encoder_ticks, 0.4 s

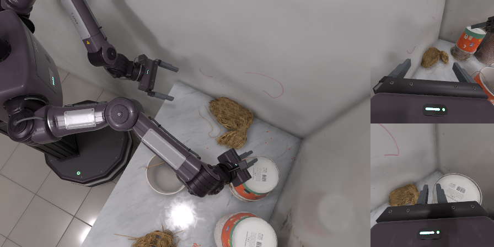R joints 102 9 105 55 70 -37 18, 715 -495 248, 82 21 -54, 21 -98 -5, 20. L joints 136 -11 -129 108 -34 -36 5, 540 -146 244, 82 -40 -41, -43 -90 3, 110. Torso joints 650. Camera 439 -617 1262, 9 29 -95, 95 -30 0
3214,2153,3245,2672,2846,1632,2249,20,3592,1917,575,3280,1656,1633,2105,110,650

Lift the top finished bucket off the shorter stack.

3245,2016,3286,2814,2641,1711,2432,23,3591,1917,576,3279,1655,1633,2105,110,650
